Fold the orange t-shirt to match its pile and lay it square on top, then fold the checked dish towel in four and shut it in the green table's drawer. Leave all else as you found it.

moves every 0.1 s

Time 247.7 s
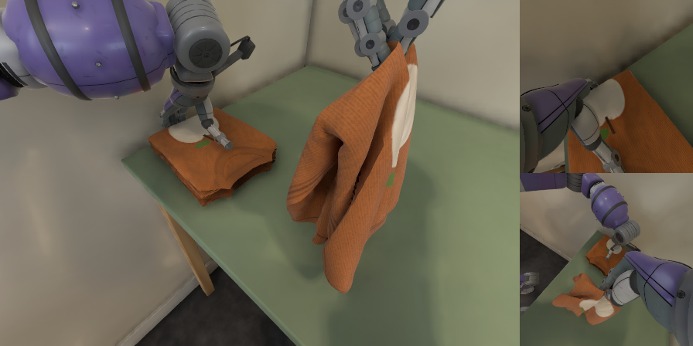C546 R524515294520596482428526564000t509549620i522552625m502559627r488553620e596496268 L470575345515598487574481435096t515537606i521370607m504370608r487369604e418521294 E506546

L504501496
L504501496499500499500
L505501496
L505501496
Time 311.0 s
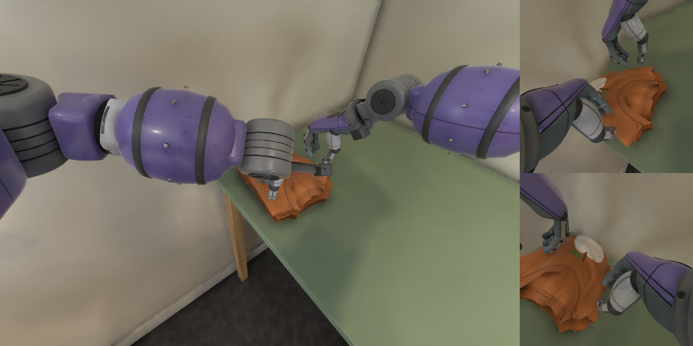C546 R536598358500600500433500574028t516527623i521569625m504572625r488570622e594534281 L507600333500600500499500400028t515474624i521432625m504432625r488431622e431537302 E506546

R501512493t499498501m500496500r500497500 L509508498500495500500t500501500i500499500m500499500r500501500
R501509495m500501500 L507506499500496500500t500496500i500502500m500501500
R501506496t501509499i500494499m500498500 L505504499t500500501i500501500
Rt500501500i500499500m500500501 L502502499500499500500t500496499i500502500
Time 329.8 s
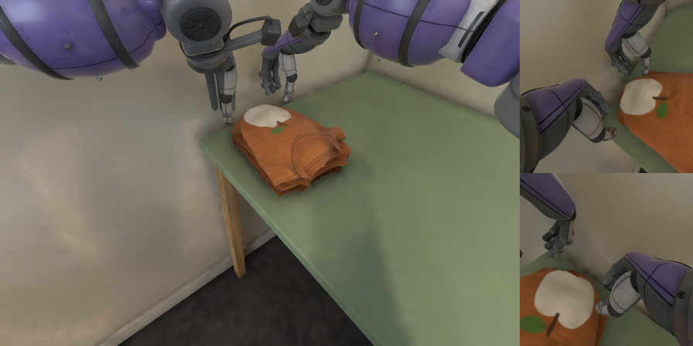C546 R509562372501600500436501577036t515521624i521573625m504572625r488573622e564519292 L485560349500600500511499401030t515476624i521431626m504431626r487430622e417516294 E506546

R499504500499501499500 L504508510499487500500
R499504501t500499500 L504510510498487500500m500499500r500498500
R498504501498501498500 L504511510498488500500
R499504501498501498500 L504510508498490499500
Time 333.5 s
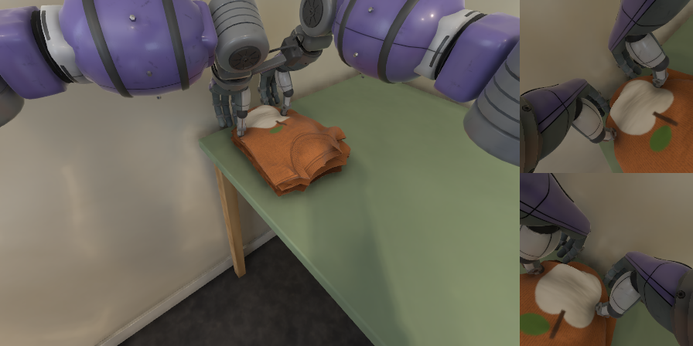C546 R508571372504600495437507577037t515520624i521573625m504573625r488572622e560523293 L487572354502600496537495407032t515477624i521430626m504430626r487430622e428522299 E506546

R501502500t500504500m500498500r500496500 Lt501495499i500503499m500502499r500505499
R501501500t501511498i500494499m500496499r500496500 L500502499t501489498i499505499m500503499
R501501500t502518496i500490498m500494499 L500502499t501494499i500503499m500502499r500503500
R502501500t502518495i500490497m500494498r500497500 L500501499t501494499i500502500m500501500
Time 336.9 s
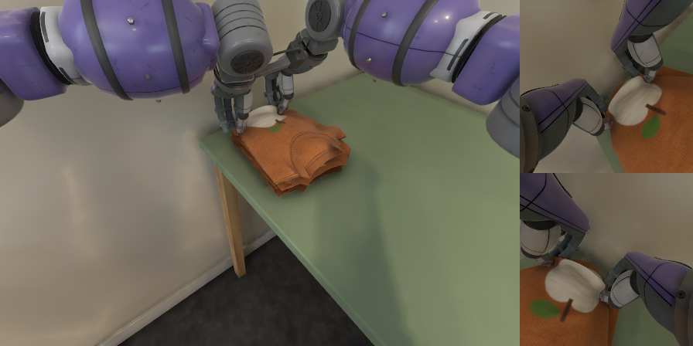C546 R510572369504600495437506578000t516542622i521558626m504555625r488552622e565523292 L488572352502600496537496407000t516458622i521442625m504443625r487447622e428522299 E506546

R501499501 L499498501
R502497502t501514495i499487495m501495498 L499497501498499499500
R502496502 L499495501
R502495502502500501500r500499500 L499495501
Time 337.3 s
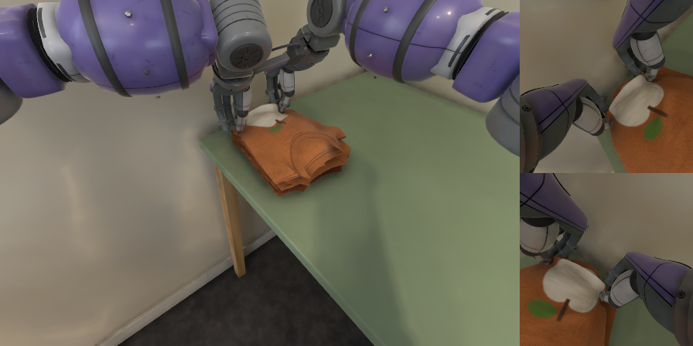C546 R511570370504600495437506578000t516543623i521558626m504555625r488551622e565523292 L488571352502600495537495407000t516458622i521442625m504444624r487447622e428521299 E506546

R502496502t501514494 L499495501499499500500
R502497502m500494498 L500496501
R502498502 L500497501
R503498503 L500497500499499499500
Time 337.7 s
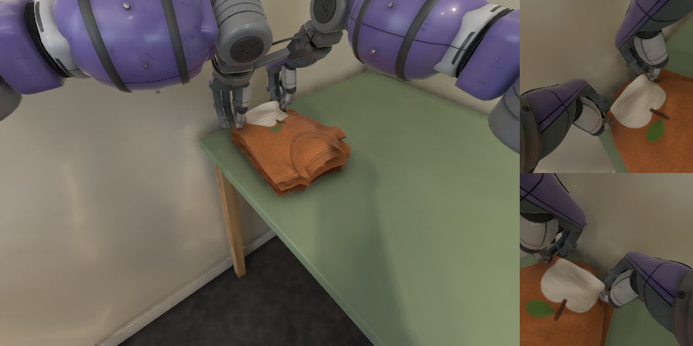C546 R512569371503600496437505578000t516543623i521558626m504554625r488550622e565522292 L488569352502600495538494408000t516458622i521442625m504444624r487447622e428521299 E506546

R503498503i499486495
R503498503501499500500 L500498500499499500500
R503499503
R504499503t501515494i500486495r500499500 L499499501500499500500
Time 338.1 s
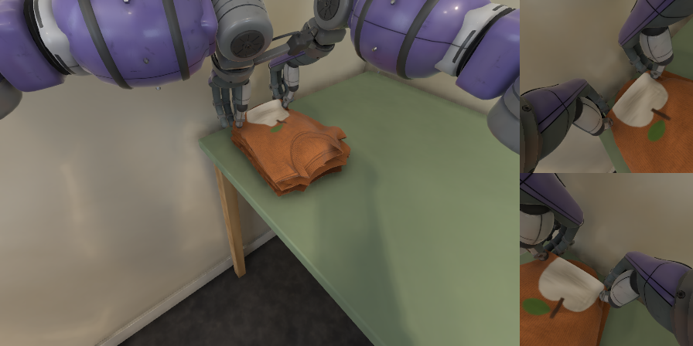C546 R513568372503600497436504577000t516542623i520558626m504554625r488550622e565522292 L488569352502600494539493408000t516457622i521442625m504444624r487447622e428520299 E506546

R504499503 L499499500
R504498503500499500500 L499499500500499500500
R504499503 L499499500500499500500
R504499504m501495498
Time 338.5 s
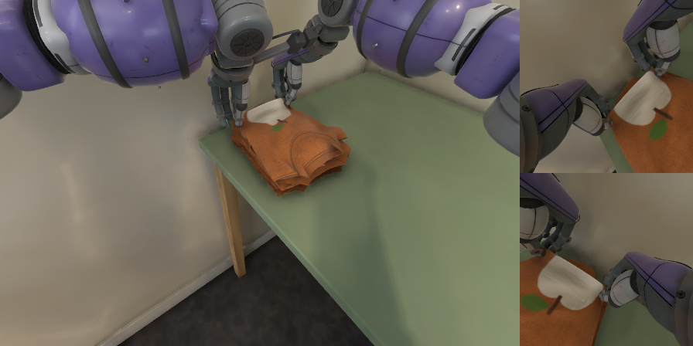C546 R515568373503600497436504576000t517543623i521557626m504553625r488549622e564523292 L488568353503600494540494409000t516457622i521442625m504444624r487447622e428520299 E506546

R505499504500499500500 L499499500500499500500
R505499504 L499499500
R505500504500499500500 L499499500500499500500
R505500504500499500500 L499500500500498500500
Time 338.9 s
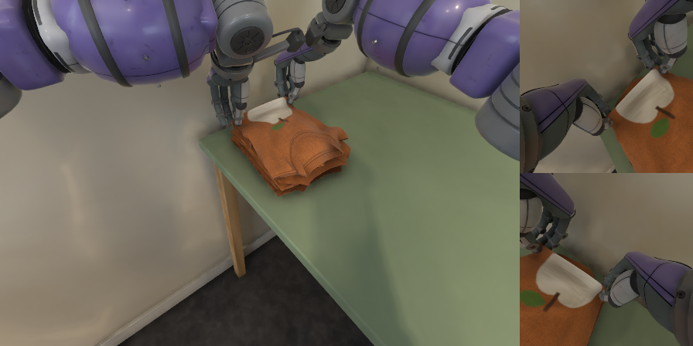C546 R516568375503600497434504575000t517543623i522557626m505552625r488549622e563523292 L487568353503600494541494409000t516457622i521442625m504444624r487447622e428520299 E506546

R506499504500499499500
R506499504500499499500
R498500499500500500500 L500500500
hold
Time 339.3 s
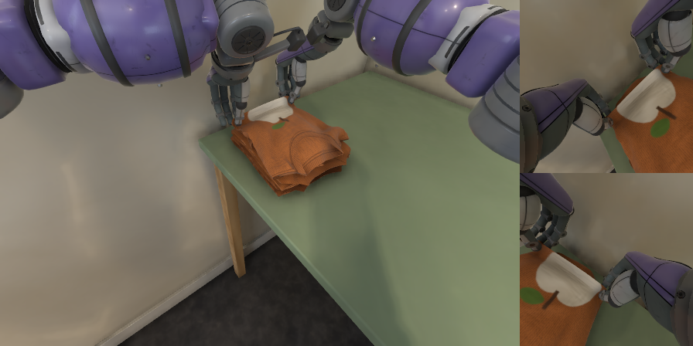C546 R516567375503600497434505575000t517543623i522558626m505552625r488549622e561523293 L487568353503600494542493410000t516457622i521442625m504444624r487447622e429520299 E506546

hold
hold
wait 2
R501496499500499499500t500519492i498484494m500495498 L500496499t502484493i499514495m500505498
R501491499t501522490i498482493m500494497 L500492499499501500500t502481491i499516494m500506497
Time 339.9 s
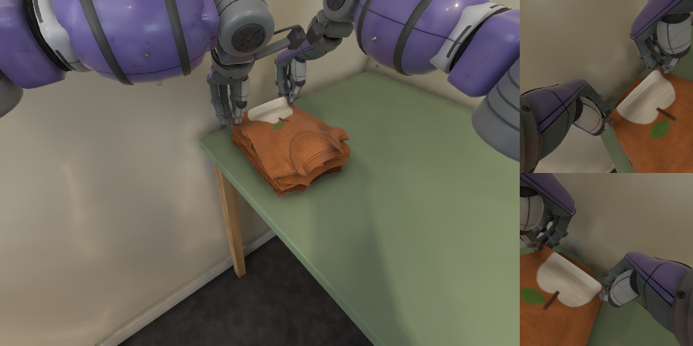C546 R517566374504600497433505574000t517543623i521558626m504552625r488549622e562523292 L487567353503600494542493410000t516457622i521442625m504444624r487447622e429520299 E506546

R500485499t501523489i499481492r500499500 L500486498499502500500t502480490m500507497r500501500
R501482499499500499500i499480492 L501482498499502500500i499517493
R502479497498499498500t501523489m500494497 L502478497499502500500t502479490
R502478496 L503478497499502499500
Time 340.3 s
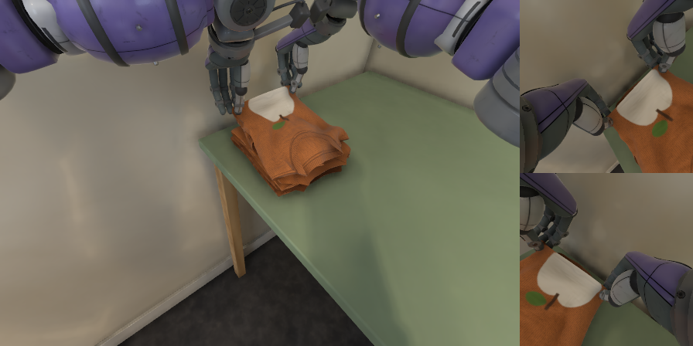C546 R517559374505600495433507574000t516543623i516558626m504550624r488548622e560519292 L488559352503600492540492409000t516457622i519442625m504446624r487448622e429517299 E506546

R503477496498500499500t502523489 L503477496499502499500
R504477495498500499500r500499500 L504477495499502499500i501518493
R504478495498500498500i504479492 L504479494498502500500
R505479494 L504479494498501500500r500501500
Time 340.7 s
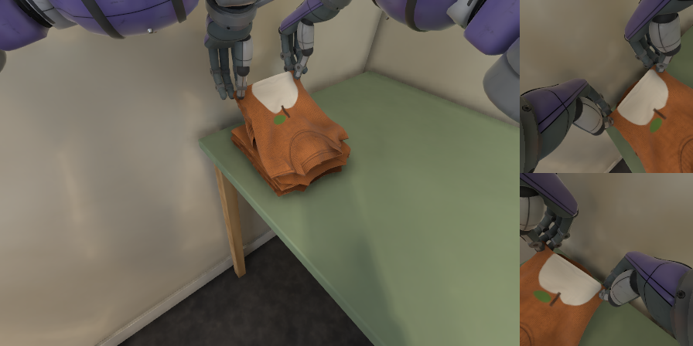C546 R518551372507600493433510573000t517543623i518558626m504550624r488548622e559515292 L490551350504599491538490408000t517457622i522442626m504446624r487448622e430513298 E506546

R505479493498500498500t501524488 L505480493498500499500t501479490m501506498e505486498
R507480491498500498500m501496498 L507481491498500499500
R507481489498500498500 L508481489498500499500
R509482488498500498500e510485494 L509482489497500499500
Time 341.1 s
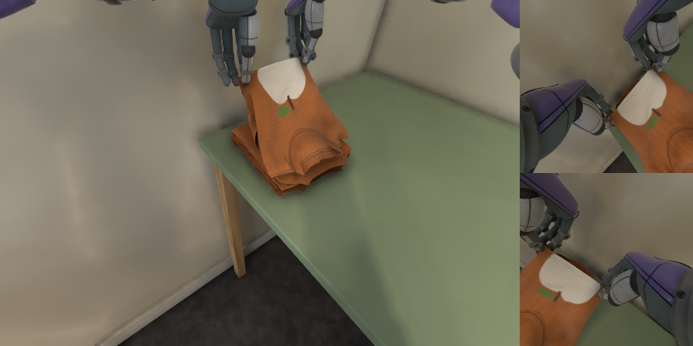C546 R521542367510599490433514573000t519545623i525557627m505548623r488547622e560510290 L493542346505599487537486408000t518457622i523442626m504446624r487449622e432508297 E506546

R510482487498500498500e511486494 L510482488
R511483487498500499500 L510483487498500499500
R511484486498500499500 L510483486498500499500e507486497
R511482486 L510483486e505481494
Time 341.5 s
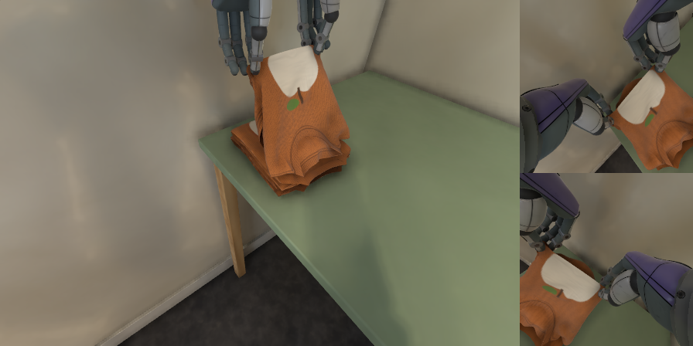C546 R526535362512599488433517573000t519545623i525557627m505548623r488547622e566505288 L497535340506599484537483409000t518457622i523442626m504446624r487449622e435504297 E506546

R510483486 L510483485e507483495
R510485486 L510485485e508489497
R511484486 L511484486e509489497
R511485486 L511485486
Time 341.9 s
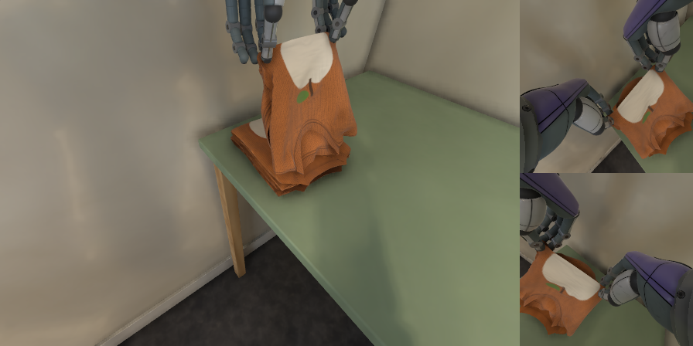C546 R530528356512599488433517573000t519545623i525557627m505548623r488547622e572502285 L501529334506599484537483409000t518457622i523442626m504446624r487449622e438497295 E506546

R511485485 L511485485
R511486485 L510486485
R512486485 L511486485
R511486485 L511486485
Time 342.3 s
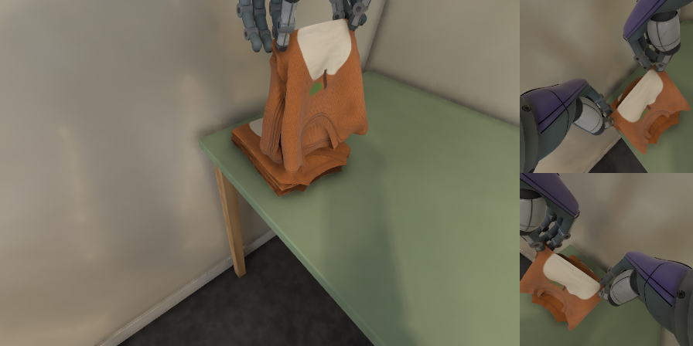C546 R534523351512599488433517573000t519545623i525557627m505548623r488547622e579500281 L505523329506599484537483409000t518457622i523442626m504446624r487449622e442494294 E506546

R511487486 L511487486
R510489487 L510489487
R508492490 L507492490
R505494492 L505494492
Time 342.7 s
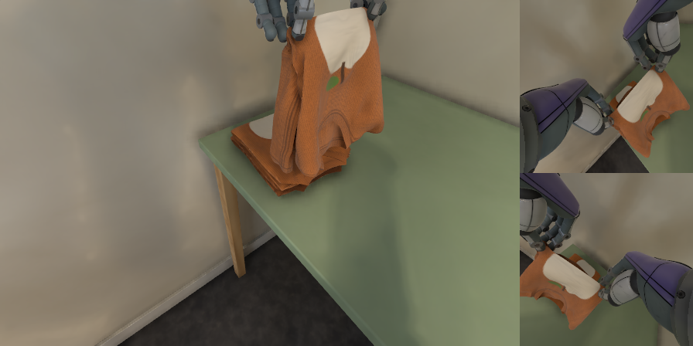C546 R538518345512599488433517573000t519545623i525557627m505548623r488547622e583498278 L510519324506599484537483409000t518457622i523442626m504446624r487449622e446491293 E506546

R503497496 L503497496
hold
hold
hold
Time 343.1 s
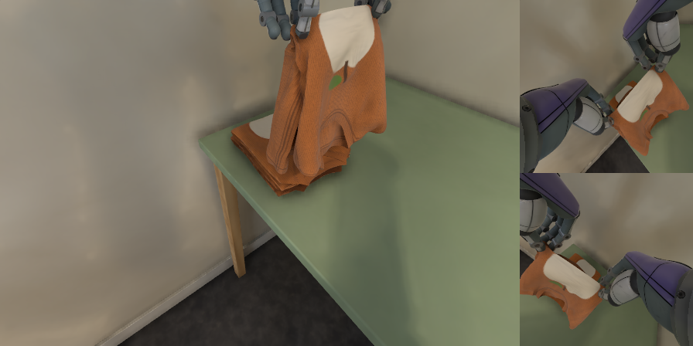C546 R539518344512599488433517573000t519545623i525557627m505548623r488547622e584498277 L510518323506599484537483409000t518457622i523442626m504446624r487449622e447490292 E506546

hold
hold
hold
hold
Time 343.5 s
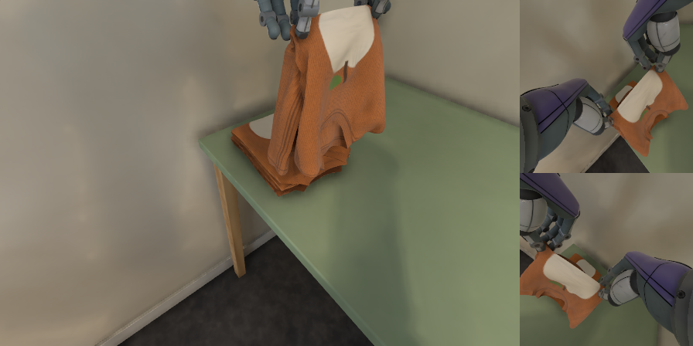C546 R539518344512599488433517573000t519545623i525557627m505548623r488547622e584498277 L510518323506599484537483409000t518457622i523442626m504446624r487449622e446490292 E506546

hold
hold
hold
hold
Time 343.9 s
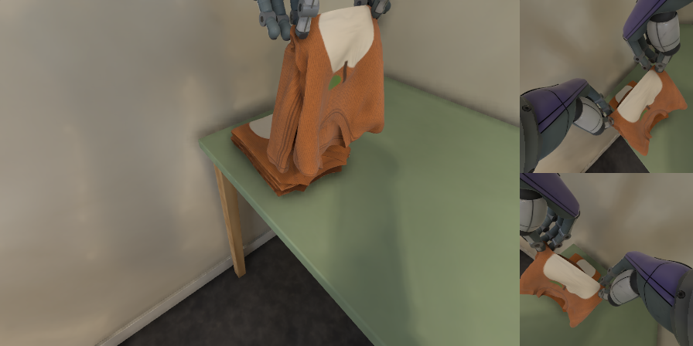C546 R539518344512599488433517573000t519545623i525557627m505548623r488547622e584498277 L510518323506599484537483409000t518457622i523442626m504446624r487449622e446490292 E506546

hold
hold
hold
hold
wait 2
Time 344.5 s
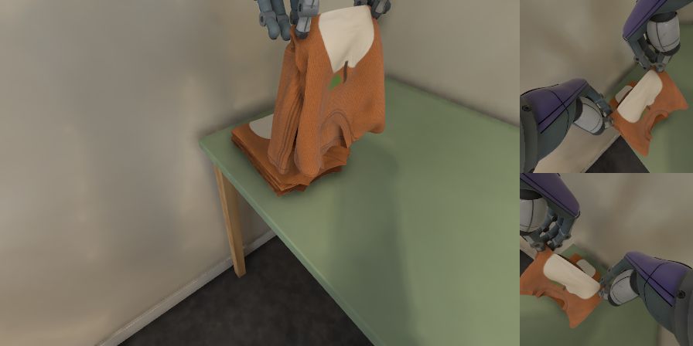C546 R539518344512599488433517573000t519545623i525557627m505548623r488547622e584498277 L510518323506599484537483409000t518457622i523442626m504446624r487449622e446490292 E506546

hold
hold
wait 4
R502499497 L502498497
R504498494 L504497494
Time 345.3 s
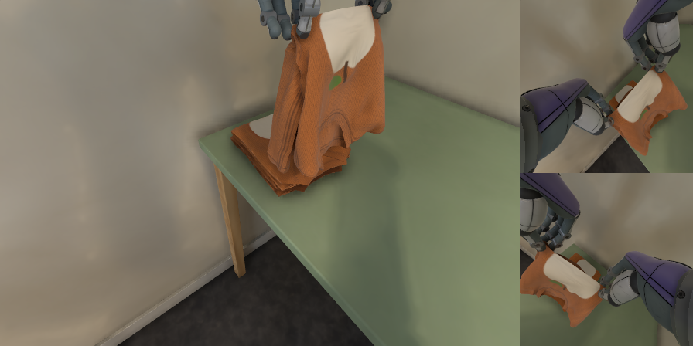C546 R539518344512599488433517573000t519545623i525557627m505548623r488547622e585498277 L511518322506599484537483409000t518457622i523442626m504446624r487449622e447490292 E506546

R507497491 L507496490e504490494
R510497488499501500500 L509497487e504485491
R511497486 L511497485e506487492
R511497485 L512498485
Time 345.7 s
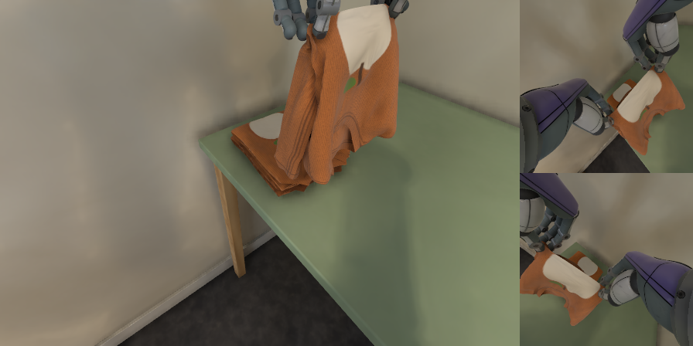C546 R543517339512598487434518573000t519545623i525557627m505548623r488547622e589498274 L515517317506599484537483409000t518457622i523442626m504446624r487449622e449486290 E506546

R511499485e516499486 L511499485499500500500
R512500485 L511500485
R512502484499500500500 L512502484499500499500
R512505485498500499500 L512505484498500499500
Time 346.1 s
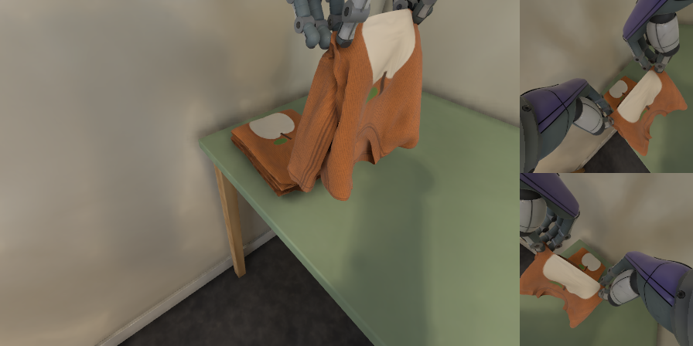C546 R548517332512598487434518573000t519544623i525557627m505548623r488547622e596498269 L519517311507598483537482409000t518457622i523442626m504446624r487449622e452484289 E506546

R510509487498500498500 L510509487497500499500e508508505
R507512491498500498500 L507512491e505513508
R502513498 L501512498e500511507
R496511505 L496511504e494504503
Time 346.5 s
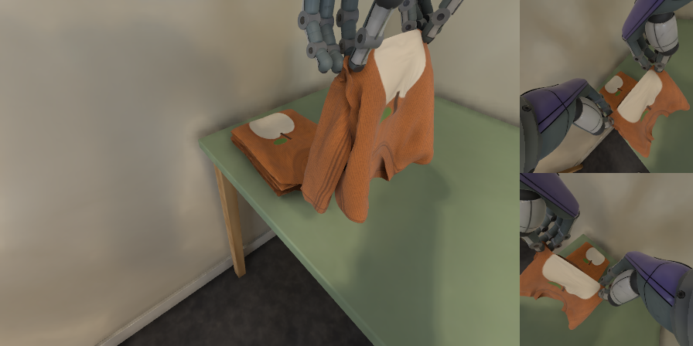C546 R550521329514598485434521573000t519545623i525557627m505548623r488547622e599500267 L522521308508598481537480409000t518457622i523442626m504446624r487449622e455488291 E506546

R491510511 L491510511499500499500e488499500
R489510515 L488510515e486501501
R488510517 L487510517e487505503
R487510518 L487510518
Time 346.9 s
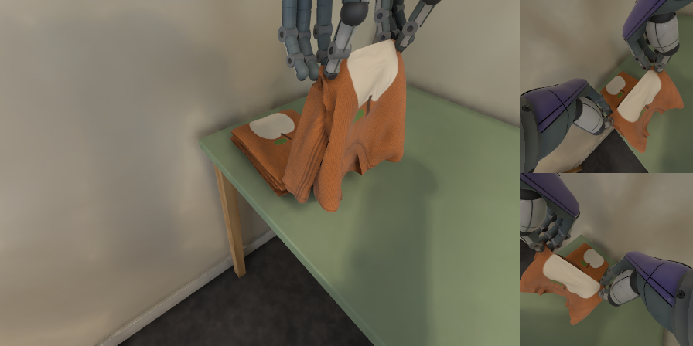C546 R545526336514598484434521572000t519545623i525557627m505548623r488547622e596501271 L517526314508598480537478410000t518457622i523442626m504446624r487449622e450489292 E506546

R488509517 L488509516
R489509515 L488508515
R489509514 L489509514
R489509514 L489509515
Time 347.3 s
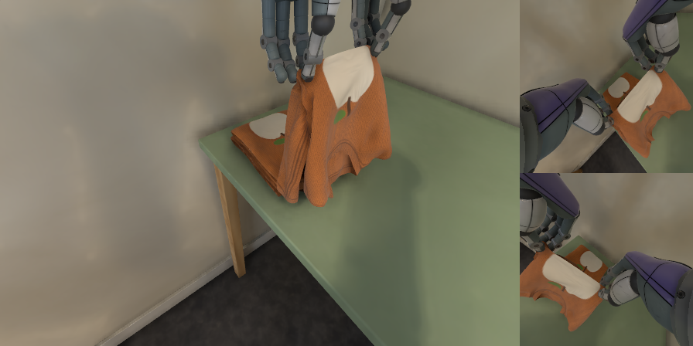C546 R541530342514598484434521572000t519545623i525557627m505548623r488547622e590503276 L512529320508598480537478410000t518457622i523442626m504446624r487449622e445492293 E506546

R489508515 L489509515
R490508515 L489508515
R490508515 L489508514
R489508514 L490508514
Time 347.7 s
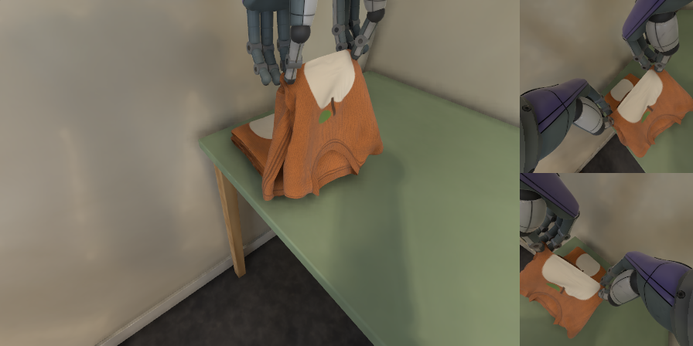C546 R536533348514598484434521572000t519545623i525557627m505548623r488547622e584504280 L508533326508598480537478410000t518457622i523442626m504446624r487449622e441495295 E506546

R489509514 L489508514
R490510514 L490509513
R490510514 L490510514
R490510513 L490511513
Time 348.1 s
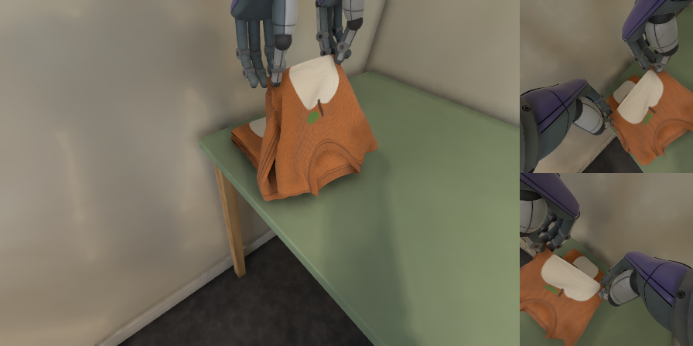C546 R532537354514598484434521572000t519544623i525557627m505548623r488547622e578506284 L503537332508598480537478410000t518457622i523442626m504446624r487449622e438498295 E506546

R491511513 L490511513501500501500
R491512513501500501500 L490511512
R491512513 L490511512e493504500
R491512512 L490512512501500500500e492504500
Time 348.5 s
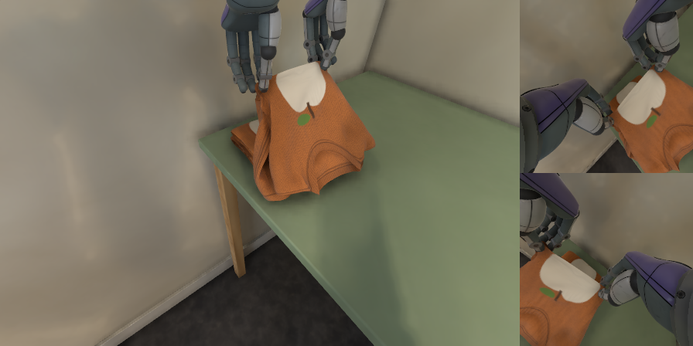C546 R528541358513598485434520573000t519544623i525557627m505548623r488547622e573508287 L500541336507598481537479409000t518457622i523442626m504446624r487449622e436501296 E506546

R491512512501500501500 L491513512
R491512512 L491514512502500500500
R492514512501500501500 L491514512
R491514512 L491513511501500501500
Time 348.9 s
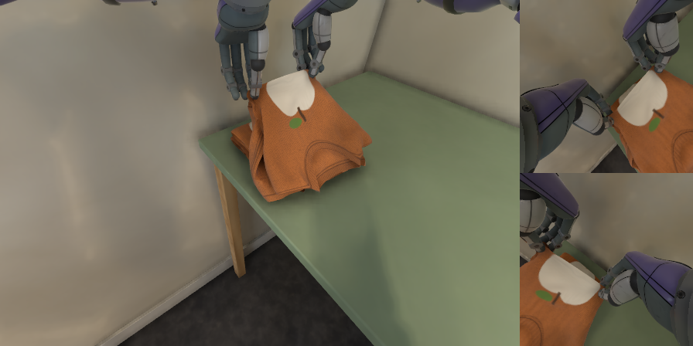C546 R524547364512598486434519573000t519544623i525557627m505548623r488547622e567511289 L496547342507598483537481409000t518457622i523442626m504446624r487449622e433504296 E506546

R492514511502500501500 L492514511501500501500
R492514510 L492514510
R493514510 L492514510502500500500
R492515510501500501500 L492515510
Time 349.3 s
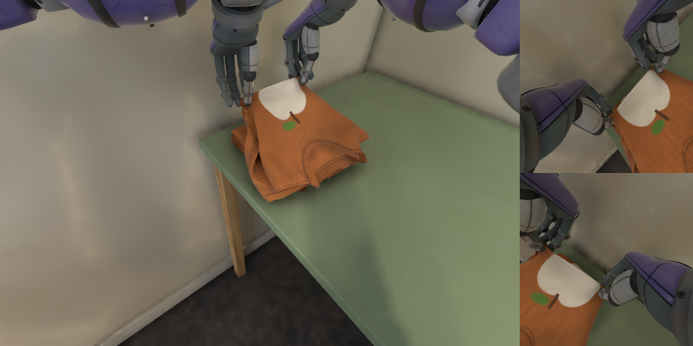C546 R521553368511599487434517573000t519544623i525557627m505548623r488547622e562515291 L492553347506599484537483409000t518457622i523442626m504446624r487449622e431508297 E506546

R493516510 L493515510502500501500
R494515510502500501500 L493516509
R493516510 L493516509502500501500
R493516509502500501500 L492516509
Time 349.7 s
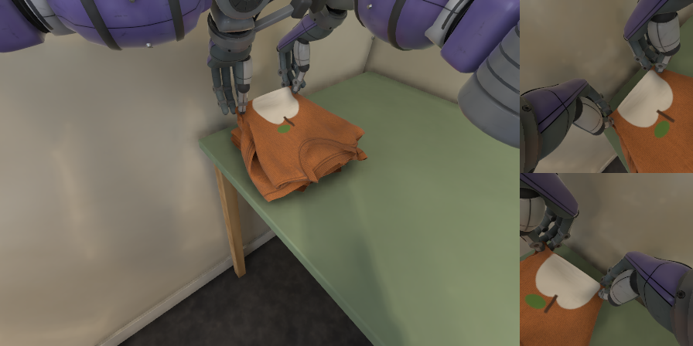C546 R518560372510599489433515573000t519545623i526557627m505548623r488547622e556518293 L489560351505599487537486408000t518457622i523442626m504446624r487449622e429511298 E506546

R493516509 L493516509502500500500
R494516509501500501500 L494516508
R494515508501501501500 L494515507502500501500
R495514507502501501500 L494514507
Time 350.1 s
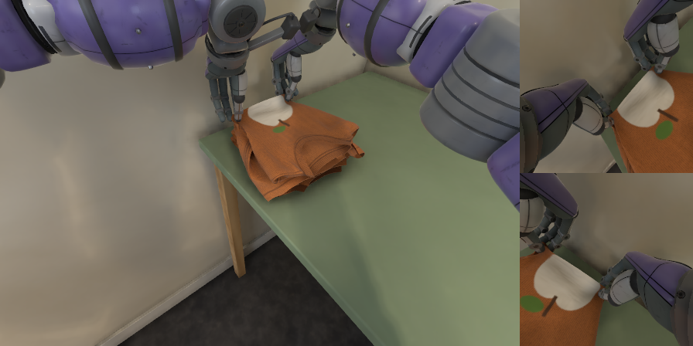C546 R515567375508599490434513574000t519545623i526557627m505548623r488547622e550522294 L487566354504599489537488408000t518457622i523442626m504446624r487449622e428515298 E506546

R497510505502500501500 L496510505
R497508504 L497508504501500500500
hold
hold
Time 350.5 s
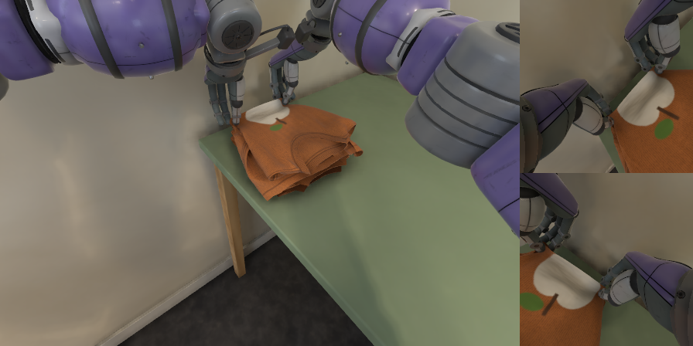C546 R514569377507599492433511574000t519544623i526557627m505548623r488547622e547524294 L486569355504599490537489408000t518457622i523442626m504447624r487449622e428517298 E506546

hold
hold
R501496500 L501496499
R502491499 L501491498
R503485497 L503485497501500500500
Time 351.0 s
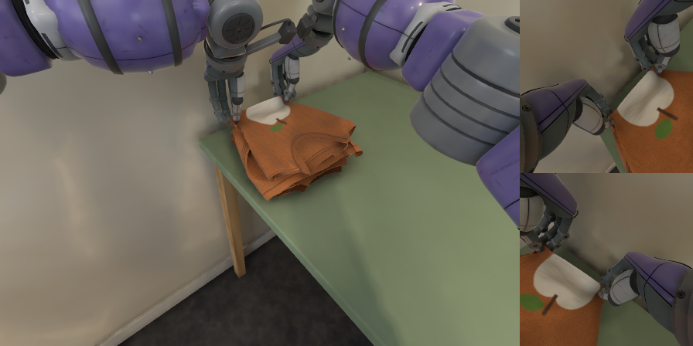C546 R515567377508599492433511574000t519545623i526557627m505548623r488547622e548523294 L486566355504599490537489408000t518457622i523442626m504447624r487449622e428516298 E506546

R503481496500500501500 L503482496
R505477495e514487498 L504478495
R505476494e514485497 L505476493
R506476492500500500500e515484497 L506476492
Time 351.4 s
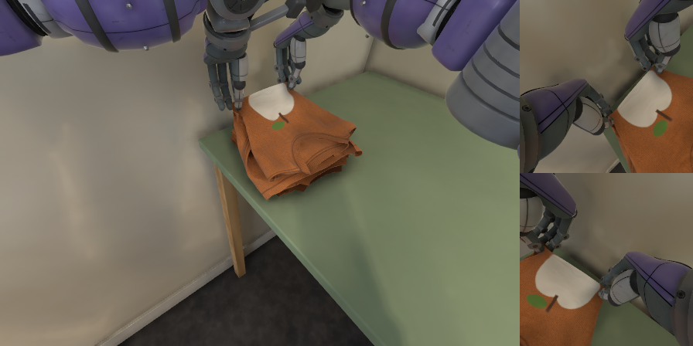C546 R516557374507599492433510574000t519545623i526557627m505548623r488547622e553518293 L488557352504599490538490408000t518457622i523442626m504447624r487449622e428512297 E506546

R506476492e514486496 L506475492
R507475491 L507476491
R508478491 L507478491
R508477490499500499500 L508477490499500500500e506485497
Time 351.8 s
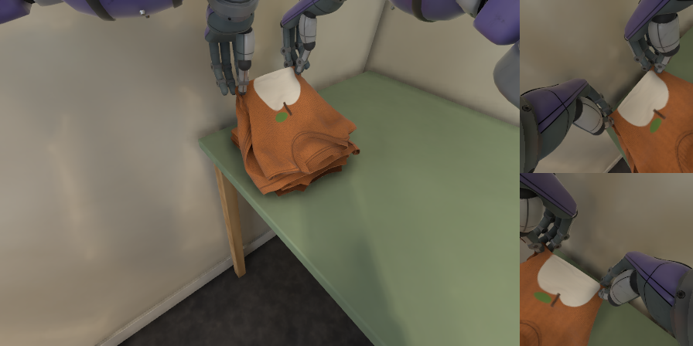C546 R519547371507599492433510574000t519545623i526557627m505548623r488547622e559513291 L491548349504599490538490408000t518457622i523442626m504447624r487449622e430507297 E506546

R508478489498500499500 L508478489498500500500
R509478487498500498500 L509478487497500499500
R510479487498500498500 L510479487497500499500
R510480486497500498500 L510479487497500499500
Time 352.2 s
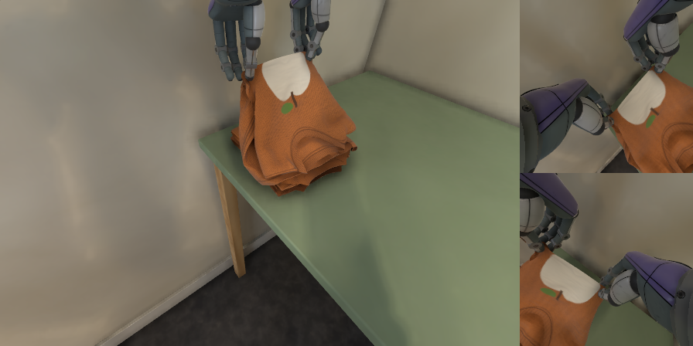C546 R523539365510599490434514574000t519545623i526557627m505548623r488547622e563508289 L495539344505599487538486408000t518457622i523442626m504447624r487449622e433502296 E506546

R510480486497500498500 L510480486497500499500
R511480486 L511480486
R511480486499500499500 L510480486
R511480486 L511480486
